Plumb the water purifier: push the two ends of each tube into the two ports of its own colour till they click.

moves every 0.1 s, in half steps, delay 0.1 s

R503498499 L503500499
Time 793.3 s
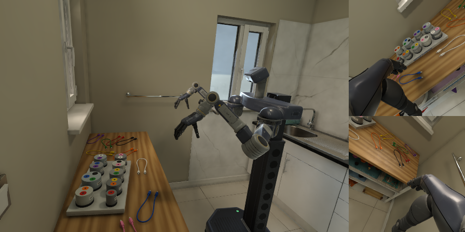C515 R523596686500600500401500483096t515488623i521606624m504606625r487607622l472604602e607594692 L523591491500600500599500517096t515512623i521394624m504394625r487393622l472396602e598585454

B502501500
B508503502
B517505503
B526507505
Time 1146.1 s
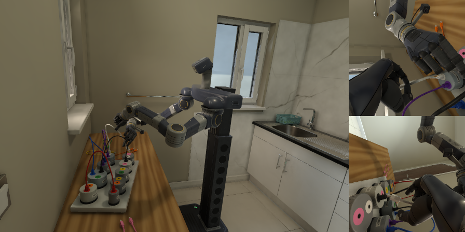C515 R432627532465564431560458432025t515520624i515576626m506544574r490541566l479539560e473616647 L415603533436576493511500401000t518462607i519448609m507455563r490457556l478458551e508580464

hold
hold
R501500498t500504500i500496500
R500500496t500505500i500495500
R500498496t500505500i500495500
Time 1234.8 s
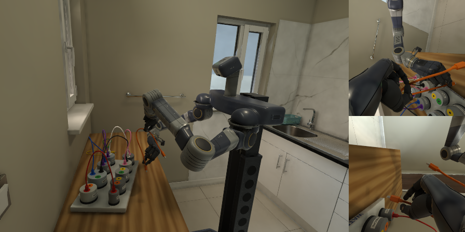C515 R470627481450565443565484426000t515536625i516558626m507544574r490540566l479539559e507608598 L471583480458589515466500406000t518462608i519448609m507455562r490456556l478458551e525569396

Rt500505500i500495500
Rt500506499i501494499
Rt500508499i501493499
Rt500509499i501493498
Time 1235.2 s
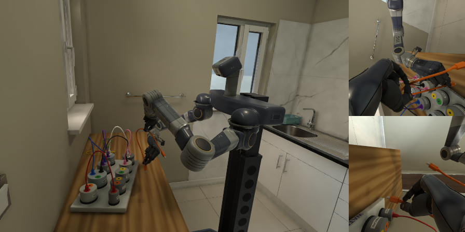C515 R470627481450565443565484426000t515538626i516555626m507544574r490540566l479539559e507608598 L471583480458589515466500406000t518462608i519448609m507455562r490456556l478458551e525569396

Rt500509497i501492497
Rt501518493i503482493m500500497r500500497l500501498
Rt503526489i505473489
Rt503528488i505472488m500500497l501500497
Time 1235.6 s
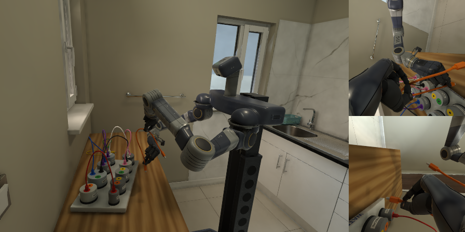C515 R470627481450565443565484426000t515539626i516556626m507544574r490540566l479539559e507608598 L471583480458589515466500406000t518462608i519448609m507455562r490456556l478458551e525569396

Rt502521492i504480492m500500497r500500497l501500498
Rt501515495i502488496m500500497l501500498
Rt501513496i502490497m500500497r500500497l500500498
Ri502489496m500500497r500500497l500500498
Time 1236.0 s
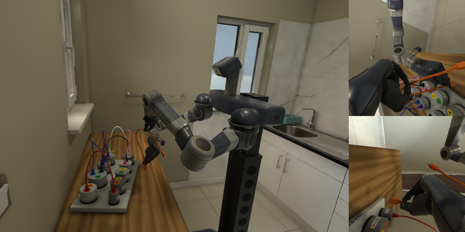C515 R470627481450565443565484426000t515538626i516554626m507544570r491540562l479540556e507608598 L471583480458589515466500406000t518462608i519448609m507455562r490456556l478458551e525569396

Rt501514496i502488496m500500497
Rt501516495i502487496m500500497r499501498l500501498
Rt501516495i502486495m500500497r499501498
Rl500501498
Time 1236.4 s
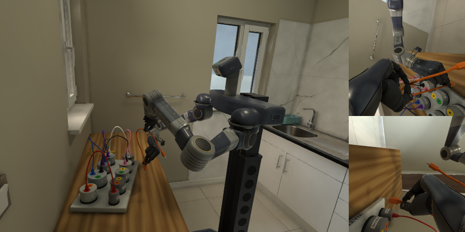C515 R470627481450565443565484426000t515537626i516554626m507544565r490540559l479540553e507608598 L471583480458589515466500406000t518462608i519448609m507455562r490456556l478458551e525569396

Rm500501498r500501498
Rt501518494l500501499
Rr500501499l500501499
Rr500501499
hold
Rr500501499
hold
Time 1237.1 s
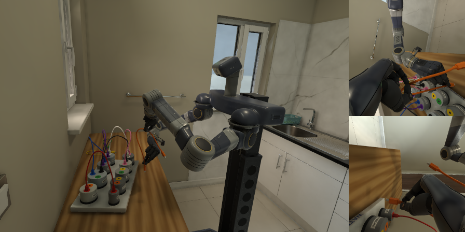C515 R470627481450565443565484426000t515537626i516553626m507545563r490542556l478542551e507608598 L471583480458589515466500406000t518462608i519448609m507455562r490456556l478458551e525569396

hold
R479498488499506502500e483492490 L490506485501500503500
R456498477501512503500e466486478 L478516466502500508500
R436498468501516503500e457484466 L466524451505500512500
R427498463501518503500e456484461 L459530439505500512500
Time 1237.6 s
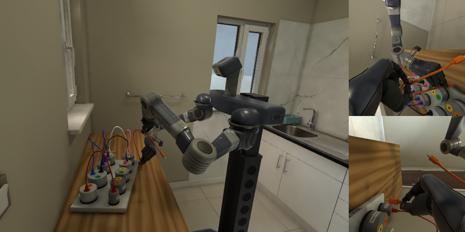C515 R461627477446565447559485421000t515537626i516553626m507545563r490542556l478542551e501605594 L466586474453587517466500406000t518462608i519448609m507455562r490456556l478458551e527574394

R422498462501518505500t501519494i503486495e455482458 L454532436504498514500
R422498462501518505500t501521493i503484494e456480456 L455532437505498515500
R424496463500520504500t501524492i503481493e458480453 L457530438505500515500
R424496463500520504500t500523492i501482493e462480450 L455530437503500515500
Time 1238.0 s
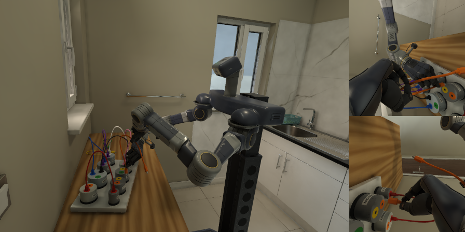C515 R446627470438564454550487414000t517537626i518552626m507545563r490542556l478542551e493602587 L457592462446582520467501406000t518462608i519448609m507455562r490456556l478458551e530580391

R422496462501520505500t499517495i500488496m500500501r500500501l500500501 L454530436503500515500
R421496464501520505500t499514496i499490497m500499503r500499503l501499502 L454530436505498515500
R421498464500520504500m500499504r500499504l501499503 L454532439505498515500
R426498464500518504500m500499504r500499504l501499503e473482438 L454532439504500514500e499518506
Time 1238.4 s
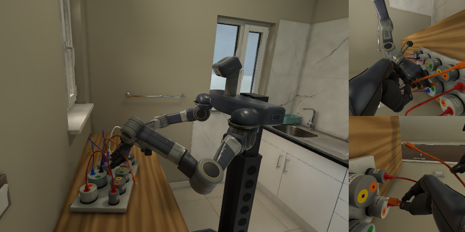C515 R426627462430562466535489407000t516537626i517553626m507544566r490542558l479541553e484597573 L444600447436573523467501405000t518462608i519447609m507455562r490456556l478458551e533589391

R433502468501514503500t500515495i501488496 L454530439504500514500e495512509
R443506474501508503500t500516495i501487496 L458528441504500514500e491510511
R452510479501504503500t501518494i502486495 L463526451502500513500
R461512484t501519494i503485495r500500499 L473518463501498510500
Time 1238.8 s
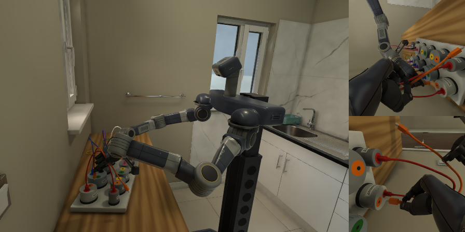C515 R413628456427561471529490405000t515537626i516554626m507544568r490541561l479541555e480595564 L435606435430567525467501406000t518462608i519447609m507455562r490456556l478458551e532591392

R479508492t501518494m500500499l500500499 L487508483
R496502500t500514496i501489496 L498502496
hold
hold
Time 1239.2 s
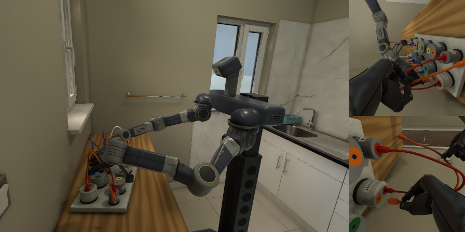C515 R409629454426561471529490405000t516537626i517553626m507544567r490541560l479541554e480597558 L432608432428564525468500405000t518462608i519447609m507455562r490456556l478458551e531592394

L503498502500500500500
Rt501515495i502489496m500500499r500501499
Rt501517495i502487496m500500498r499501498l500500499
R503496502t501518494i502486495m500500497l500501498
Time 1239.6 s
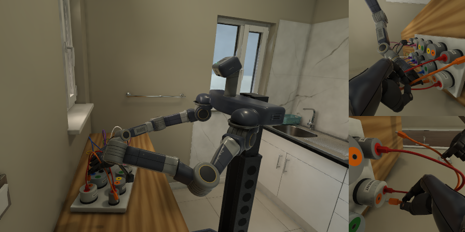C515 R409629454426561471529490405000t515537626i516553626m507544567r490542559l479541554e480597558 L432608432428564525468500405000t518462608i519447609m507455562r490456556l478458551e531592394

Rr500501498 L502496504
Rt501514496i502489497m500501499
Rm500500501r501500500l501500500
Rr500499501l501499501
